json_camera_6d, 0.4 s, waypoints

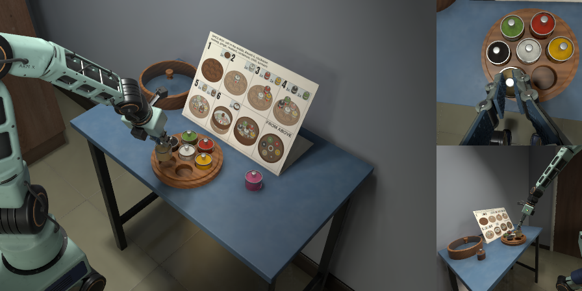R -162 -16 1319, 18 34 92, 92 28 -28, 14. Base. Camera 1053, 0 -71 -71
{"arm": {"position": [-0.162, -0.016, 1.319], "rotation": [0.352, -0.897, 0.267, 0.919, 0.277, -0.279], "gripper": 0.014}, "base": [0.000, 0.000, 0.000]}

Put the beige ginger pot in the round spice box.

{"arm": {"position": [-0.156, -0.011, 1.335], "rotation": [0.351, -0.899, 0.261, 0.919, 0.277, -0.281], "gripper": 0.000}, "base": [0.000, 0.000, 0.000]}
